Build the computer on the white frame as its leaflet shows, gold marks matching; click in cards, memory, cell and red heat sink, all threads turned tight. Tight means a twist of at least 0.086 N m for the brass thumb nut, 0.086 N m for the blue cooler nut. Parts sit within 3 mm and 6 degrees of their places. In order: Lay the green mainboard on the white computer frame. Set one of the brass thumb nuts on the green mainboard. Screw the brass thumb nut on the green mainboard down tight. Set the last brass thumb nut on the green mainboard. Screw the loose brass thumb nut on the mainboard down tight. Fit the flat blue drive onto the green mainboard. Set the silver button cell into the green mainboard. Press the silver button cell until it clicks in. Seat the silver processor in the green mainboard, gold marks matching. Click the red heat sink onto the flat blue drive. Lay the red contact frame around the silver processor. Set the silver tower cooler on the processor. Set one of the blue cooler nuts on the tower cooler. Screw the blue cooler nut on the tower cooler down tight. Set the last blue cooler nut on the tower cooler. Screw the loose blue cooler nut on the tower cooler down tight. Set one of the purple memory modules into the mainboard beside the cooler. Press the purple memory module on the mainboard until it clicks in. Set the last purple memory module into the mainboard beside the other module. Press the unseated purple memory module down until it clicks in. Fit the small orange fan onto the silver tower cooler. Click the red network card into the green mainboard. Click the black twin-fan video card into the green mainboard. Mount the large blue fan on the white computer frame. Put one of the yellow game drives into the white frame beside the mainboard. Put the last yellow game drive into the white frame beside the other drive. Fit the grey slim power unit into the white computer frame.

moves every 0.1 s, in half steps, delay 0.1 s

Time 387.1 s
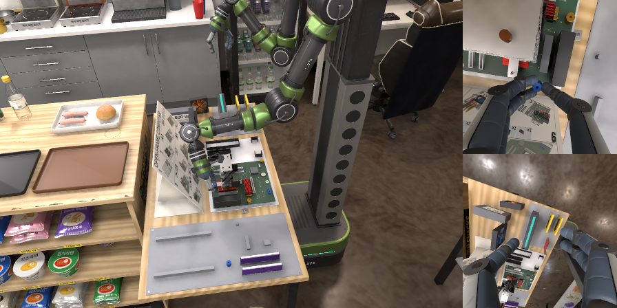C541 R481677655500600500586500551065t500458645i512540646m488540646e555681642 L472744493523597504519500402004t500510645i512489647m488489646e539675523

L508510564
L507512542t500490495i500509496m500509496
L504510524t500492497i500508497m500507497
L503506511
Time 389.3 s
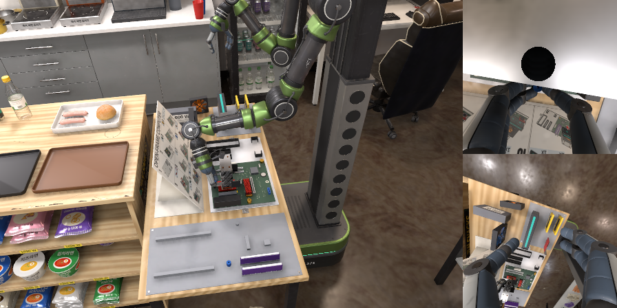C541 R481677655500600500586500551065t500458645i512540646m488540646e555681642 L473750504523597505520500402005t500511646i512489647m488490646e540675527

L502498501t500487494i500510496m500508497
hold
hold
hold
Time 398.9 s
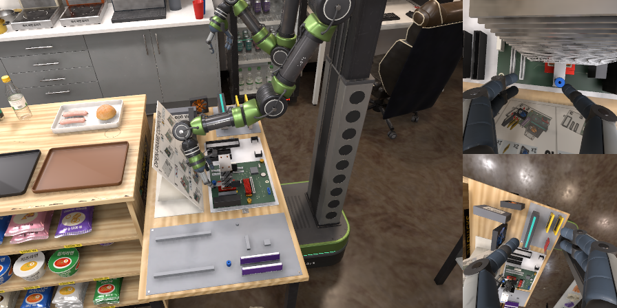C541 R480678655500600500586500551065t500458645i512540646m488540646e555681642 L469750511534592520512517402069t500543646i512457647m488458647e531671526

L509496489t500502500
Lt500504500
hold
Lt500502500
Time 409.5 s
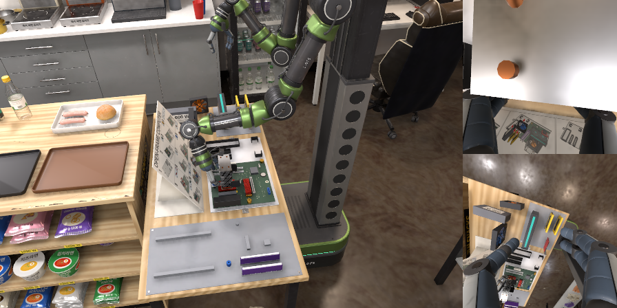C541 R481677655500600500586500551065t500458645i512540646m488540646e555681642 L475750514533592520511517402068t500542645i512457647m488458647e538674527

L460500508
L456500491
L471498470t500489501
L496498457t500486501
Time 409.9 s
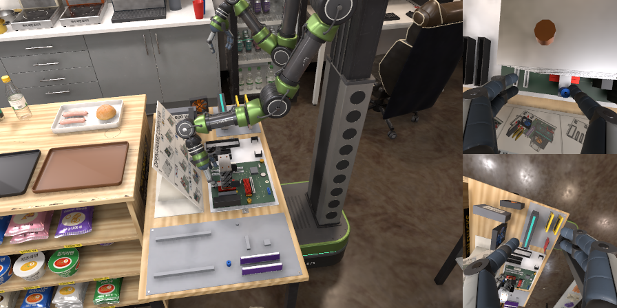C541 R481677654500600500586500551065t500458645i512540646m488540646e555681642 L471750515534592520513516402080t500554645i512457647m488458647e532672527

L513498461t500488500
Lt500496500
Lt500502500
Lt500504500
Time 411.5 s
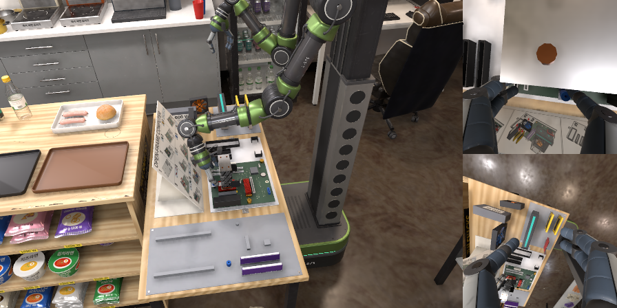C541 R481677655500600500586500551065t500458645i512540646m488540646e555681642 L473750515534592520513516402078t500553645i512457647m488458647e534673528

L499498460t500486501
L535498474t500488500
L556498501t500496500
L541496525t500502500
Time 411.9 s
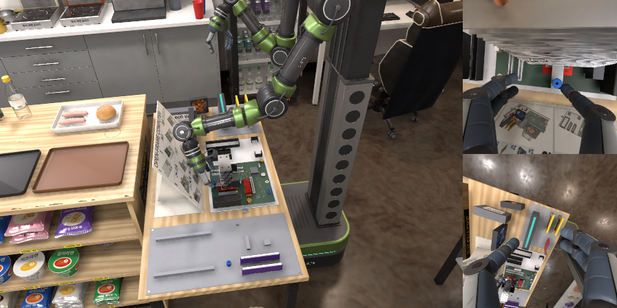C541 R480678655500600500586500551065t500458645i512540646m488540646e555681642 L470750511534592520512517402067t500541646i512457647m488458647e533672526

L511498535t500503500
L481498531t500503500
L467500522
L461500506
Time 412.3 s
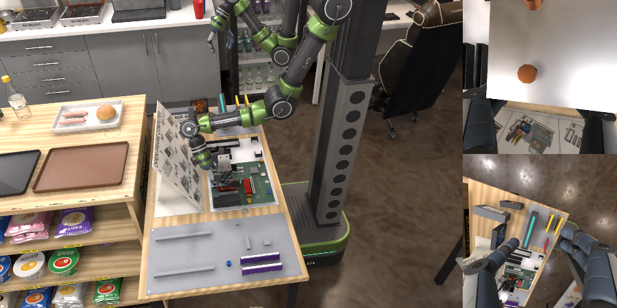C541 R481677655500600500586500551065t500458645i512540646m488540646e555681642 L475750515534592520511517402070t500545646i512457647m488458647e537674528

L456500491
L470498469t500491500
L492498455t500487500
L510498461t500488500
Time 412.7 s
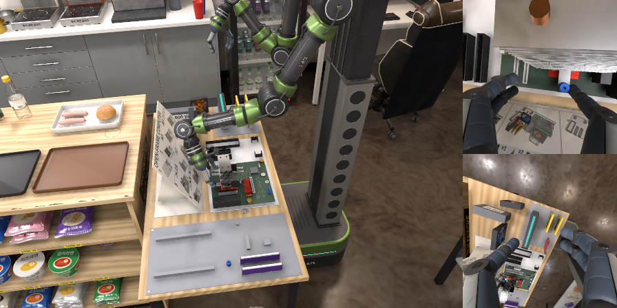C541 R481677654500600500586500551065t500458645i512540646m488540646e555681642 L469750514534592520512517402077t500551645i512457647m488458647e531671527

Lt500497500
Lt500501500
L505498496t500503500
hold
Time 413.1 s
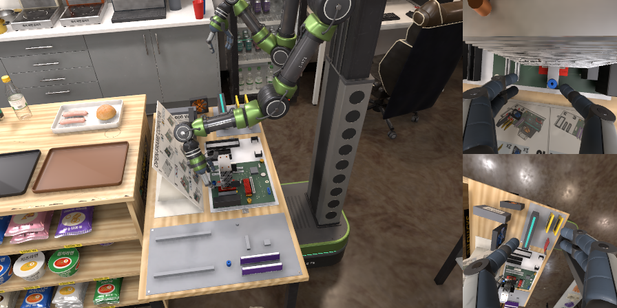C541 R481677655500600500586500551065t500458645i512540646m488540646e555681642 L470750509533592520511517402067t500542645i512457647m488458647e532672525

hold
hold
hold
hold
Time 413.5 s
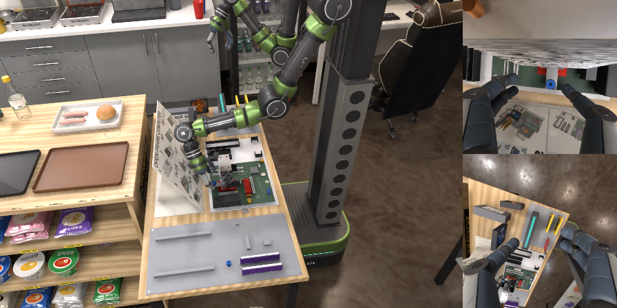C541 R481678655500600500586500551065t500458645i512540646m488540646e555681642 L470750509534592520511517402069t500544645i512457647m488458647e532672525

hold
L527498514
L542500526
L536500537
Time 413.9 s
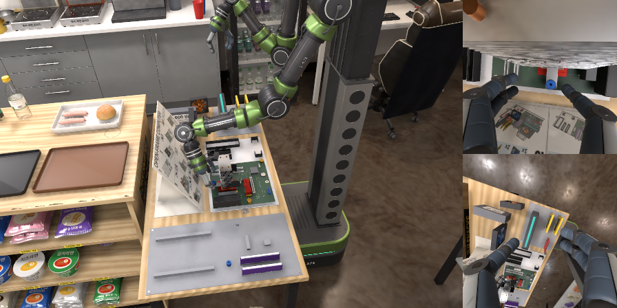C541 R481677655500600500586500551065t500458645i512540646m488540646e555681642 L471750509533592520511517402069t500544645i512457647m488458647e533672525

L507498537
L483498532
L472500523
L463498507
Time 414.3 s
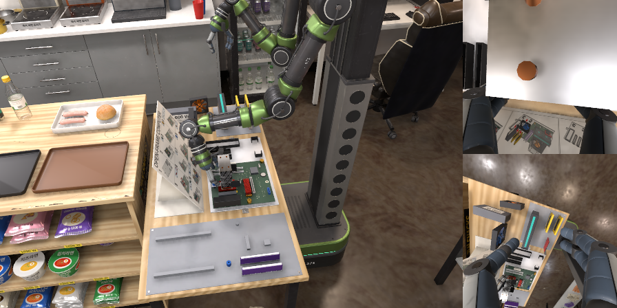C541 R481677655500600500586500551065t500458645i512540646m488540646e555681642 L474750515534592520511517402072t500546645i512457647m488458647e537674528

L456498491t500494501
L468498468t500491501
L491498457t500487501
L530500474t500487500
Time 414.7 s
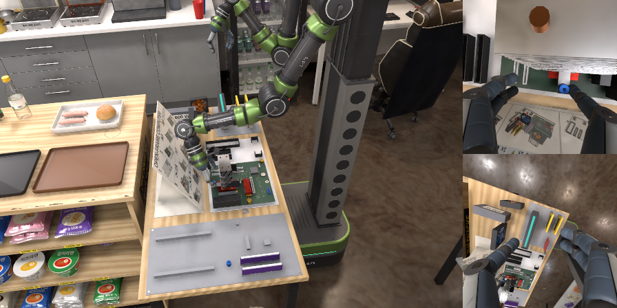C541 R481677654500600500586500551065t500458645i512540646m488540646e555681642 L470750514534592520513516402077t500551646i512457647m488458647e531671527

L552498504t500496500
L540496530t500502500
L511496542
L483498539t500503500
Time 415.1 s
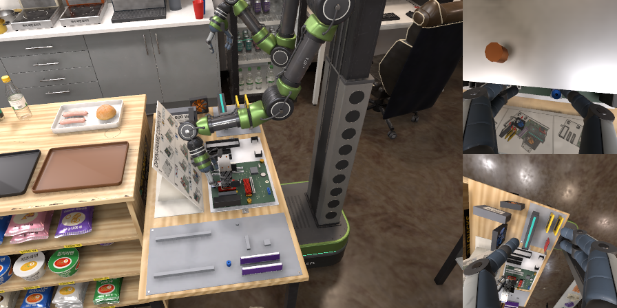C541 R481678655500600500586500551065t500458645i512540646m488540646e555681642 L475750513533592520511517402067t500541646i512457647m488458647e538674527

L468500529
L459500510
L454500490t500493500
L466500464t500490500
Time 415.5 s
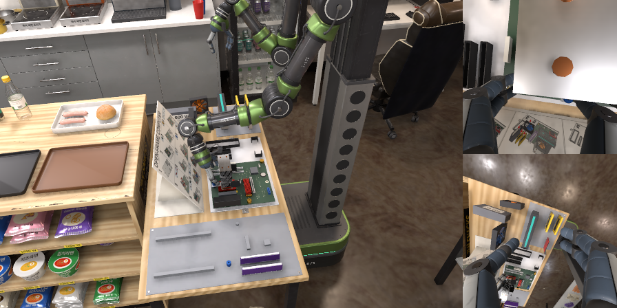C541 R481677655500600500586500551065t500458645i512540646m488540646e555681642 L474750517535592520514516402078t500552645i512457647m488458647e535673528

L483500447t500488500
L518498467t500485500
L546498498t500490499
L539496529t500501500
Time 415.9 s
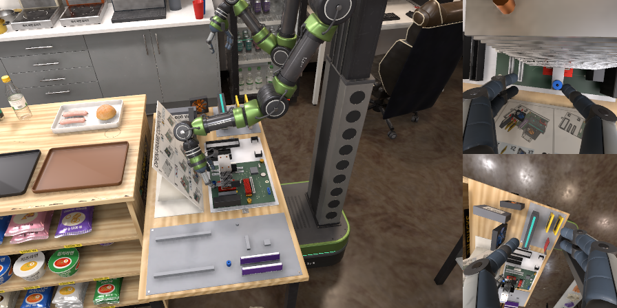C541 R480678655500600500586500551065t500458645i512540646m488540646e555681642 L470750511534592520512517402068t500542645i512457647m488458647e533672526

L513496543t500503500
L486498541
L469500530t500501500
L459500510
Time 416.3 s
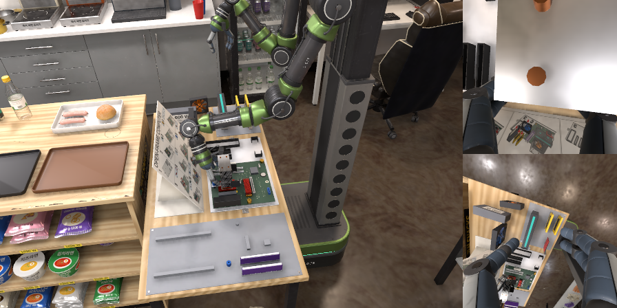C541 R482677655500600500586500551065t500458645i512540646m488540646e555681642 L475749516534592520512517402072t500546645i512457647m488458647e537674528

L452500489
L462500462t500492501
L479498447t500491501
L512498465t500488500
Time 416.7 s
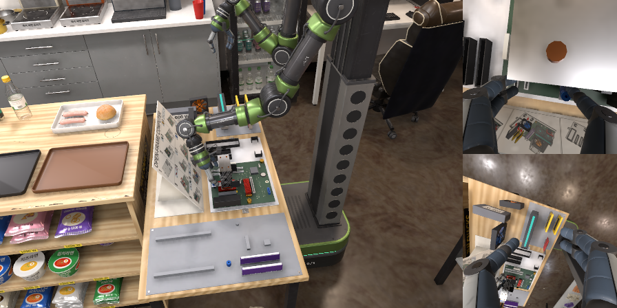C541 R482677655500600500586500551065t500458645i512540646m488540646e555681642 L472750515534592520515516402078t500552645i512457647m488458647e532672527

L543500499t500491500
L539498529t500499500
L514496542t500502500
L486496541t500502500
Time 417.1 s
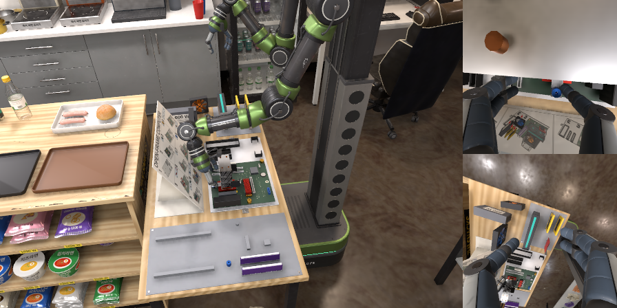C541 R480678655500600500586500551065t500458645i512540646m488540646e555681642 L474750513534592520512517402067t500542646i512457647m488458647e538674527

L469500530
L458500511
L454500490t500492500
L466500464t500488500
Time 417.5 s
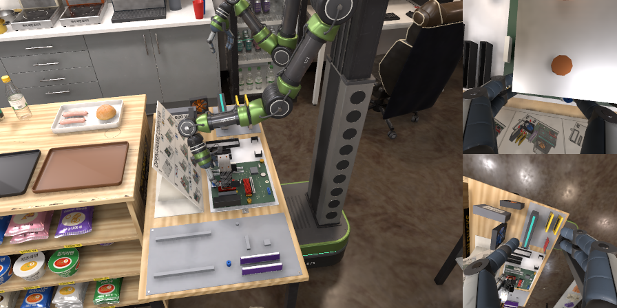C541 R482677654500600500586500551065t500458645i512540646m488540646e555681642 L474750517535592520513516402078t500553645i512457647m488458647e535673528

L480498445t500487500
L494496454t500485500
Lt500490500
Lt500501500
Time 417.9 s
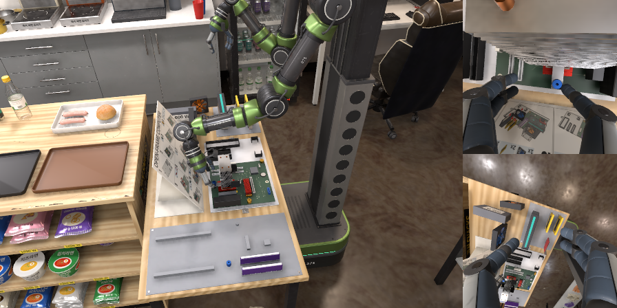C541 R480678655500600500586500551065t500458645i512540646m488540646e555681642 L470750510534592520512517402067t500542645i512457647m488458647e532671526

Lt500504500
Lt500505500
L503500499
hold
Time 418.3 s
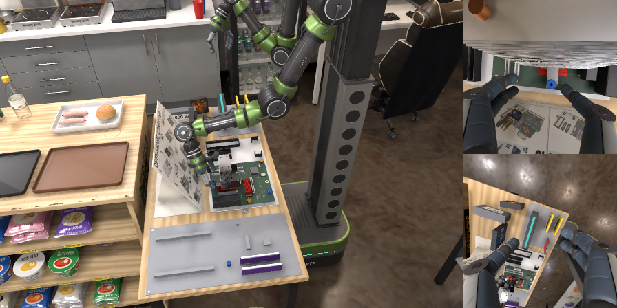C541 R481677655500600500586500551065t500458645i512540646m488540646e555681642 L471749509533592520511517402068t500542645i512457647m488458647e533672525

Lt500501500
hold
hold
hold
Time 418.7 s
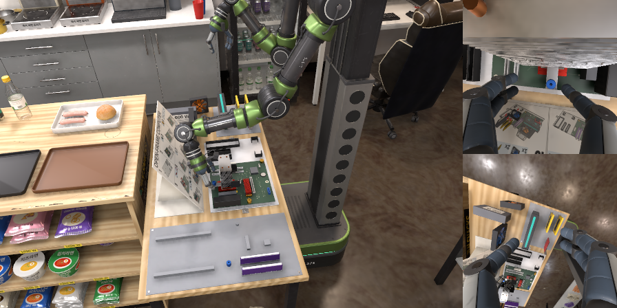C541 R481678655500600500586500551065t500458645i512540646m488540646e555681642 L470750509534592520511517402069t500544645i512457647m488458647e533672525

hold
Lt500496500i500504500m500504500
L503498495t500488500i500512500m500512500
L507498493t500488500i500512500m500512500
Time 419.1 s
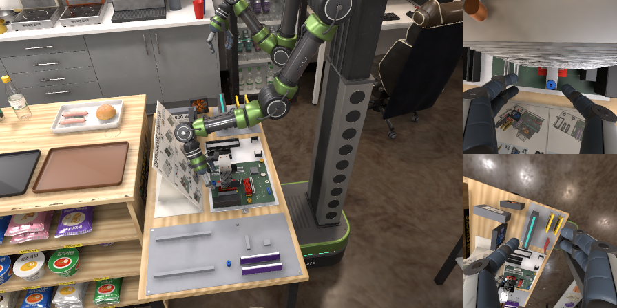C541 R481677655500600500586500551065t500458645i512540646m488540646e555681642 L471750509533592520511517402068t500543645i512458647m488458647e533672525

L509498489500496500500t500488500i500512500m500512500
L509498489494490501500t500488500i500512500m500512500
L509498489492484502500t500488500i500512500m500513500
L508500491489478503500t500498499i500502499m500503499
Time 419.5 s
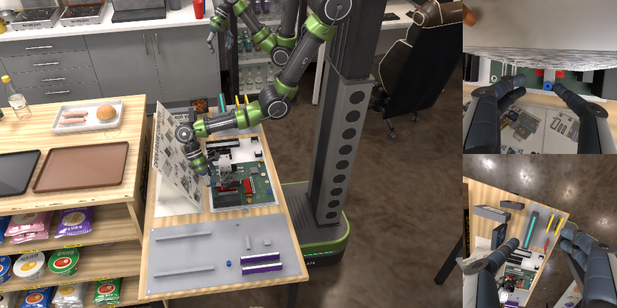C541 R481678655500600500586500551065t500458645i512540646m488540646e555681642 L471750508533592520513516402039t500528645i512472647m488473647e533672525

L507500493489474503500t500489496i500508497m500508497
L504502493489472503500t500475489i500519493m500519493
L506502494489472503500t500465481i500529488m500528488
L505502496489474503500t500473486i500521492m500521492
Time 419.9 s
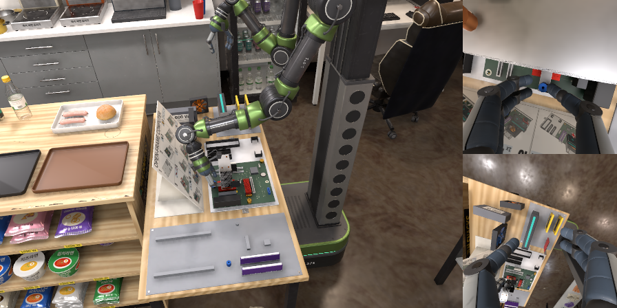C541 R481677655500600500586500551065t500458645i512540646m488540646e555681642 L472750506529594518527510404016t500517643i512484644m488485644e534672525

L502500504503506499500t500481491i500510497m500513495
Lt500488495i500499502m500510497
Lt500493498i500494503m500506498
Lt500499500i500491504m500501500
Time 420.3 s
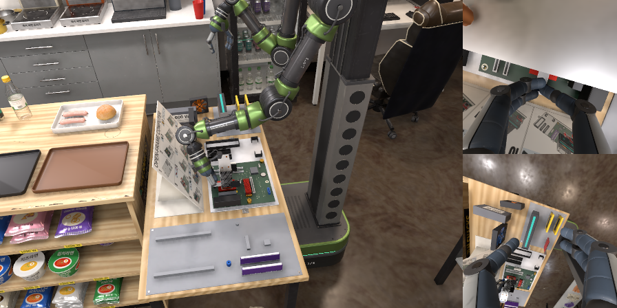C541 R481677655500600500586500551065t500458645i512540646m488540646e555681642 L472750505528594518530509405000t500508640i512500639m488492643e534672524

Lt500500501i500491504m500499501
Li500494503
Lt500500501m500498501
L502500504t500504502i500495501m500495501
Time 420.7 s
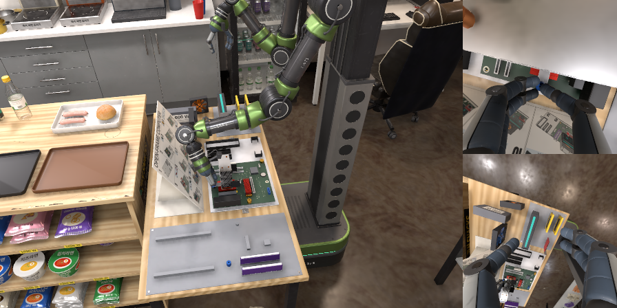C541 R481677655500600500586500551065t500458645i512540646m488540646e555681642 L472749505529594518528509405002t500509641i512491643m488491644e534672524

Lt500509503i500492502m500491502
Lt500512504i500490503m500490503
L503502502500498500500t500512504i500493502
L504502500497492501500t500509503
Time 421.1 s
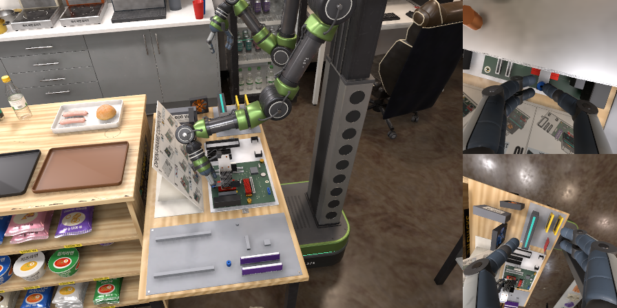C541 R481678655500600500586500551065t500458645i512540646m488540646e555681642 L472749505529594518528510405015t500516643i512483646m488484646e534672524

L504500500492484502500t500503501m500498500
L506500499489476503500t500499500
L504500500488472504500
L506502499488470504500
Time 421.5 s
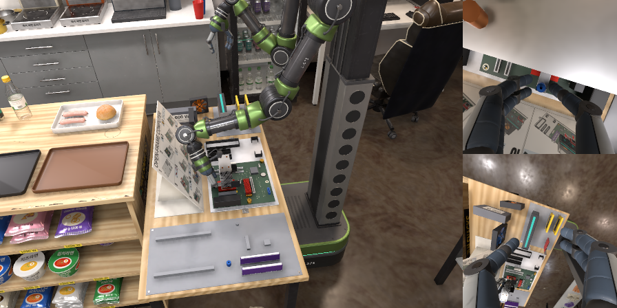C541 R481677655500600500586500551065t500458645i512540646m488540646e555681642 L473750505527595517535507407026t500523646i512480646m488480647e534673525

L504502498489472503500
L504504498492480502500
L503504499494488501500
hold
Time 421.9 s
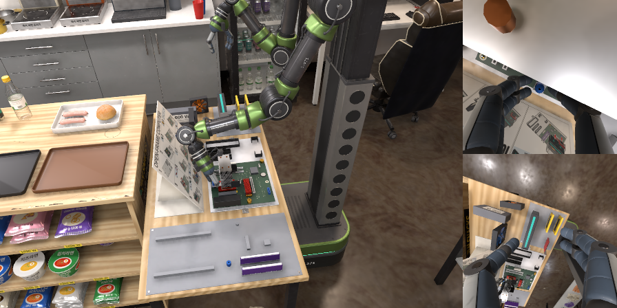C541 R481677655500600500586500551065t500458645i512540646m488540646e555681642 L473750505523596514550501413025t500522646i512480646m488480647e534672524

L502502501
hold
hold
hold
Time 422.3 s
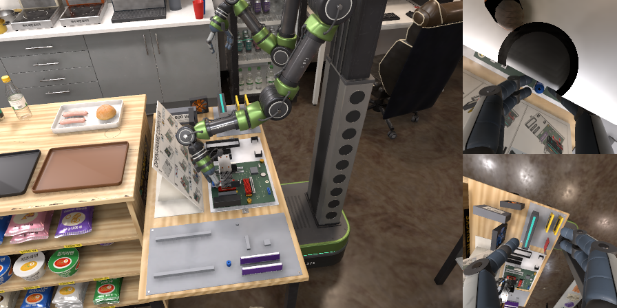C541 R481677655500600500586500551065t500458645i512540646m488540646e555681642 L473751505522597514552500414025t500521646i512480646m488480647e534672524

Lt500495500i500505500m500505500
hold
Lt500495500i500505500m500505500
Lt500495500i500505500m500505500
Lt500495500i500505500m500505500
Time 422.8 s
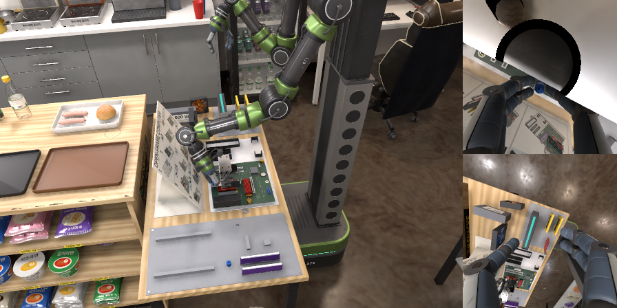C541 R481677655500600500586500551065t500458645i512540646m488540646e555681642 L473751505522597514552501414016t500517646i512484647m488484647e534672524

Lt500499500i500505500m500505500
Li500505500m500505500
Li500505500m500501500
Li500505500
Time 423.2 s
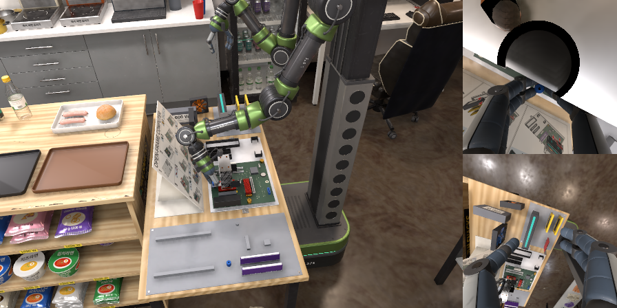C541 R481677655500600500586500551065t500458645i512540646m488540646e555681642 L473751505522597514552501414010t500515646i512490647m488488647e534672524

Lt500498499i500503500m500502499
Lt500492497i500503498m500506498
Lt500486494i500508496m500511496
Lt500481491i500511494m500516493
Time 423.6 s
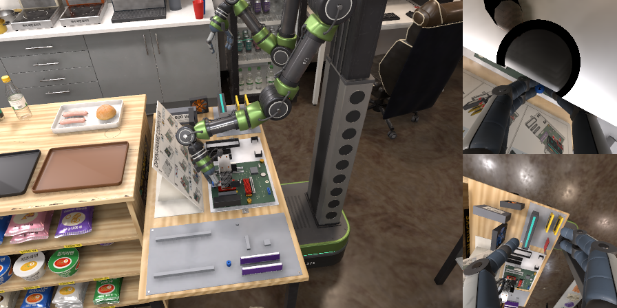C541 R481678655500600500586500551065t500458645i512540646m488540646e555681642 L473751505522597514552501414006t500515645i512494646m488489647e534672525

hold
Lt500487494i500505498m500513495
Lt500488495i500502499m500512495
hold
Lt500487495i500504498
Lt500485493i500505497m500514494
Lt500484493i500507497m500515494
Lt500483492m500516493
hold
L502498501500504500500i500506497
L500498500500512500500
L500498500500522500500
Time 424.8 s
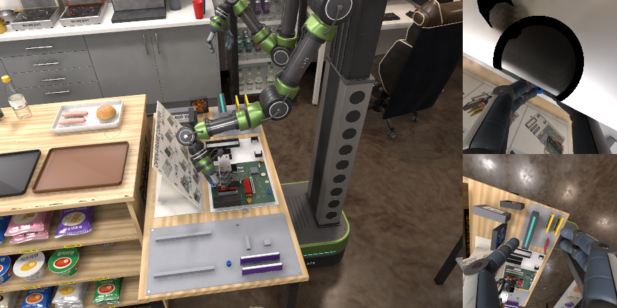C541 R481677655500600500586500551065t500458645i512540646m488540646e555681642 L473751505522597514551501414003t500513645i512497645m488489646e534672525

L500498500500530500500
L499498502500534500500
L499498502500536500500
L499498502498536499500
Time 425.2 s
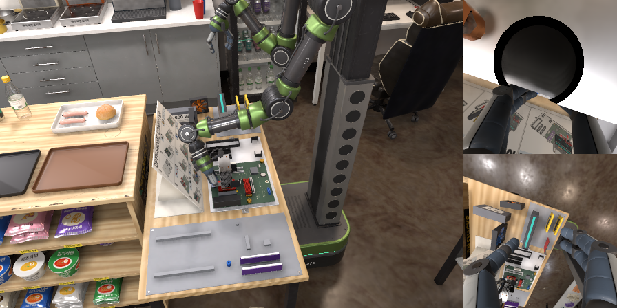C541 R481677655500600500586500551065t500458645i512540646m488540646e555681642 L473751505524597510536501407003t500513645i512496645m488490646e536673526

L499498502500536500500
L501498503500536500500
L501498503500536500500
L501498503499538502500
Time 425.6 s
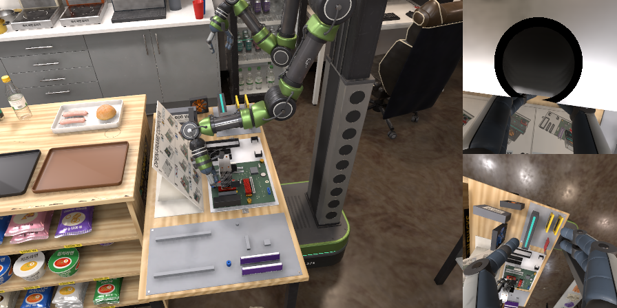C541 R481677655500600500586500551065t500458645i512540646m488540646e555681642 L473751505526597505516501401003t500513645i512496645m488491646e539675527

L501498503499538502500
L501498503499532502500
L501498503498522499500
hold
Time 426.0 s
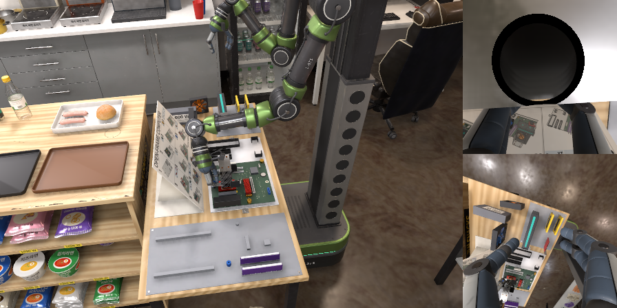C541 R481677655500600500586500551065t500458645i512540646m488540646e555681642 L473751505525597500497501400003t500513645i512495645m488491646e543676528

hold
L501498503500502500500
hold
hold
L502498501500500500500
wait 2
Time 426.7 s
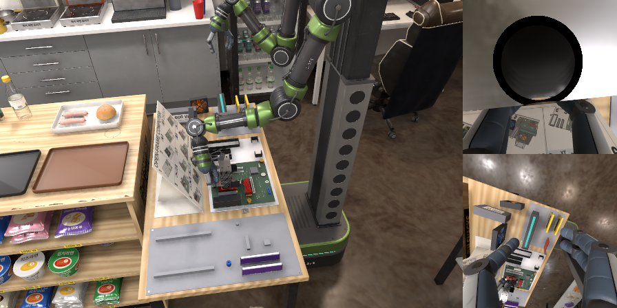C541 R481677655500600500586500551065t500458645i512540646m488540646e555681642 L473751505526597499494500400003t500513645i512495645m488491646e543676528

hold
Lt500488495i500506498m500510496
Lt500496499i500502500m500503499
Lt500501500i500499500m500499500
Lt500502500i500498500m500497500
Lt500503499i500497499m500496500
Lt500504499i500494499m500494500
Lt500508500i500486500m500491500
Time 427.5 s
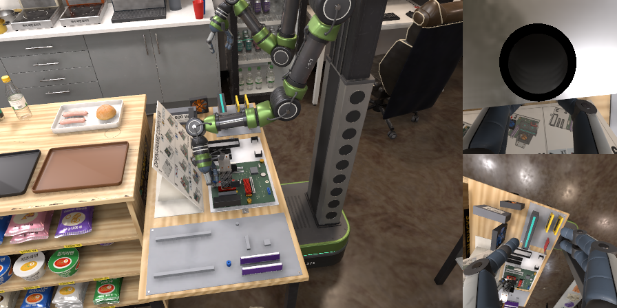C541 R481677655500600500586500551065t500458645i512540646m488540646e555681642 L473751505526597499494500400008t500516645i512493646m488489646e543676528

Lt500506501i500485501
Lt500502501i500491502
Li500497501
hold
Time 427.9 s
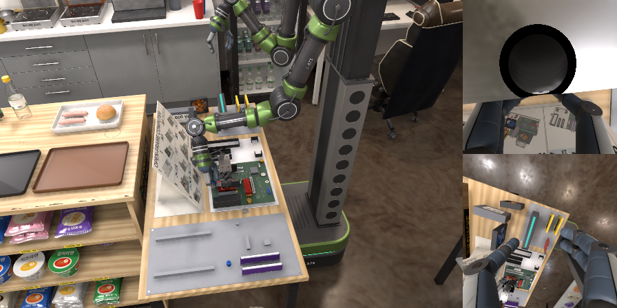C541 R481678655500600500586500551065t500458645i512540646m488540646e555681642 L473751505526597499494500400026t500523645i512479646m488480646e543676529

Lt500499500i500501500
L503498499
L500490500
L497480501500498500500
L494470499500492500500
L490468496500484500500
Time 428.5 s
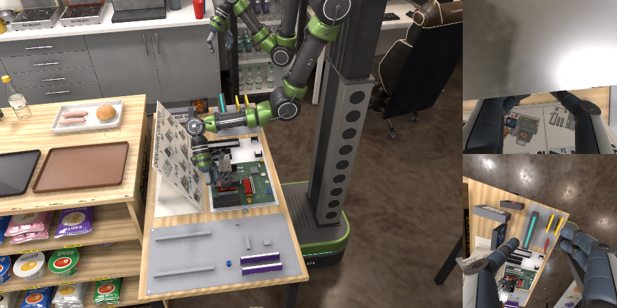C541 R481678655500600500586500551065t500458645i512540646m488540646e555681642 L473750505526597499494500400025t500521646i512480647m488480646e543676528

L492470495500478500500
L492474495500476500500
L493480496500480500500
L497486498500486500500
